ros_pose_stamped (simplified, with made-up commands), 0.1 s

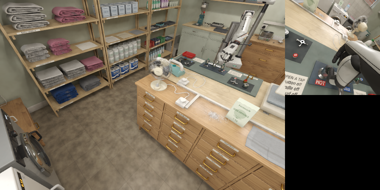R 581 -93 996, 1 1 -100, 85 -53 0, 10, tips 25 44 154, 25 89 157, 9 62 105, -14 57 94, -31 55 85. Base. Camera 2167 -426 1662, -69 -29 -66, -40 91 2
pose: {position: {x: 0.5806, y: -0.0932, z: 0.9960}, orientation: {x: -0.874, y: -0.487, z: -0.005, w: 0.000}}
gripper: {position: 0.0104}
thumb: {thumb_x: 0.0247, thumb_y: 0.0437, thumb_z: 0.1544}
index: {index_x: 0.0247, index_y: 0.0889, index_z: 0.1569}
middle: {middle_x: 0.0089, middle_y: 0.0620, middle_z: 0.1053}
ring: {ring_x: -0.0143, ring_y: 0.0571, ring_z: 0.0935}
little: {little_x: -0.0307, little_y: 0.0551, little_z: 0.0847}
base: {forward: 0.0000, left: 0.0000, turn_left: 0.000}

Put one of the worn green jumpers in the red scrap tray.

pose: {position: {x: 0.5756, y: -0.1025, z: 0.9890}, orientation: {x: -0.898, y: -0.441, z: 0.001, w: -0.002}}
gripper: {position: 0.0097}
thumb: {thumb_x: 0.0246, thumb_y: 0.0441, thumb_z: 0.1543}
index: {index_x: 0.0241, index_y: 0.0887, index_z: 0.1568}
middle: {middle_x: 0.0088, middle_y: 0.0624, middle_z: 0.1056}
ring: {ring_x: -0.0144, ring_y: 0.0571, ring_z: 0.0935}
little: {little_x: -0.0304, little_y: 0.0549, little_z: 0.0847}
base: {forward: -0.0001, left: -0.0001, turn_left: 0.000}
